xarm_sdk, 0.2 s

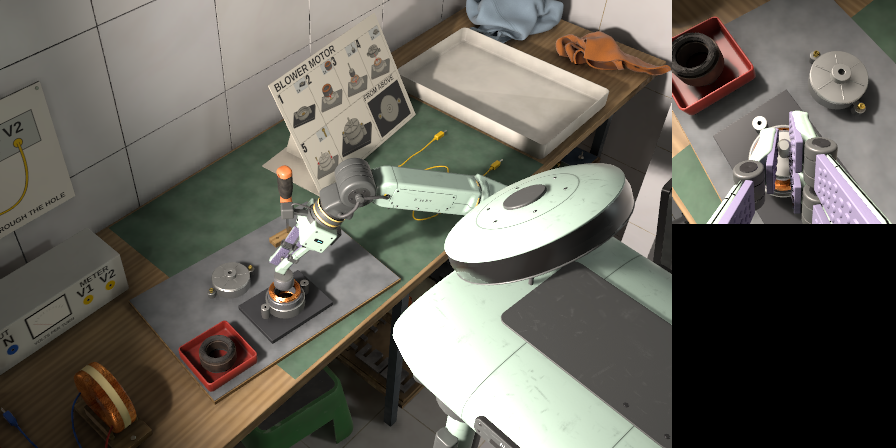R 629 61 1002, 33 47 -82, 82 -58 0, 7. Base. Camera -247 676 2148, 54 -47 -70, -65 -76 0
arm.set_servo_cartesian([629.2, 60.6, 1001.8, 179.9, -35.0, 54.8])
arm.set_gripper_position(51)
base.move(0.0, 0.0, 0.0)

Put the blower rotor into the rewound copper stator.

arm.set_servo_cartesian([627.7, 60.5, 991.6, 179.3, -34.9, 55.1])
arm.set_gripper_position(0)
